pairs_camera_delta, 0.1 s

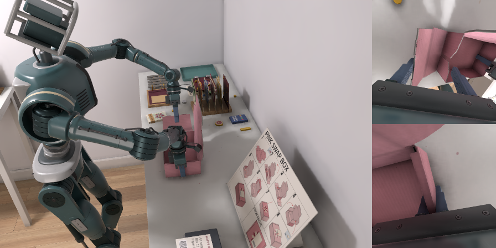R -13 207 1499, 14 82 56, 9 55 -83, 9. L -46 -26 1697, 9 98 16, 6 16 -99, 80. Base. Camera 1027, -6 -83 -56

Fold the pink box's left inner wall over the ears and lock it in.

R: position x=-1 y=+7 z=+6 rotation rx=+0.3 ry=-0.2 rz=+0.4 grip=-4 | L: position x=+3 y=-3 z=-36 rotation rx=+0.9 ry=-0.2 rz=+0.2 grip=-9 | base forward=+0 left=+0 turn_left=+0.0
